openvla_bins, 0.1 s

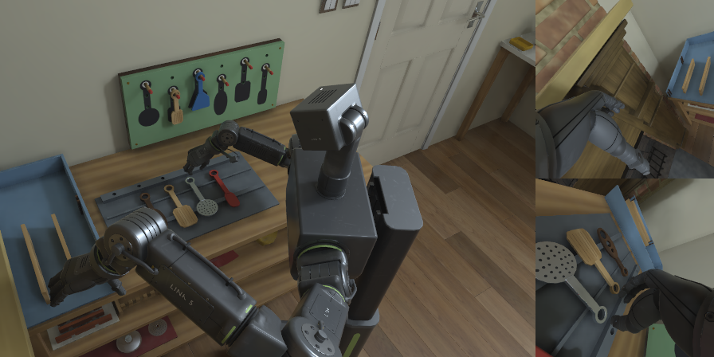R -252 -32 1632, -27 43 86, -84 32 -43, 29, tips 12 19 105, 20 60 105, 5 60 106, -8 34 56, -17 33 50. L -303 191 795, -10 69 72, 100 6 8, 81, tips 13 10 103, 18 -89 104, 3 -90 105, -11 -90 102, -24 -88 86. Base. Camera 1276, 10 -69 -71

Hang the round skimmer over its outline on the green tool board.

130 137 128 117 133 123 92 128 128 128 128 128 128 128 128 128 128 128 128 128 128 128 128 128 128 128 128 128 255 128 128 128 128 128 128 128 128 128 128 128 128 128 128 128 128 128 128
